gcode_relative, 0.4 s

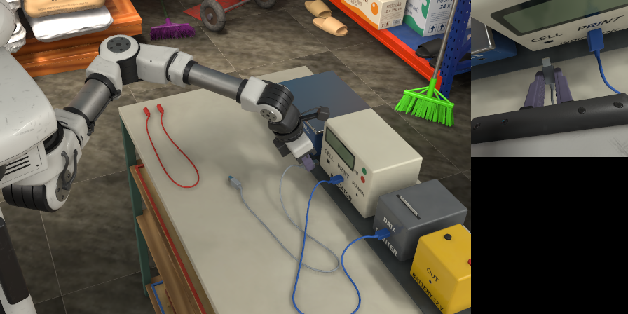R 831 -123 58, 43 -8 -90, -25 -97 -4, 17. Base. Camera -3 -925 999, 48 62 -63, 79 -61 0

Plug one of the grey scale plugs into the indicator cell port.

G91 G1 X13.7 Y-12.0 Z1.0 A0.0 B0.0 C0.0 S0.0
